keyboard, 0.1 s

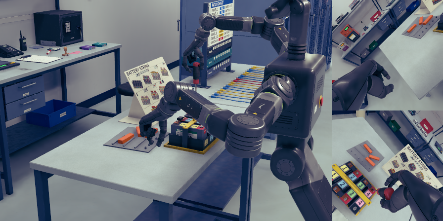R 140 487 2103, 28 96 -7, -93 29 22, 39, tips 14 20 124, 23 73 125, 6 74 125, -10 41 61, -22 40 56. L -36 591 1451, 0 100 0, 81 0 -58, 6, tips 16 -32 124, 16 -62 126, 6 -43 74, -10 -40 66, -22 -39 59. Base. Camera 792, 0 31 95, 100 0 0

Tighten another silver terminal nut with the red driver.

R> q11 ring 0 1 1 little 0 0 1
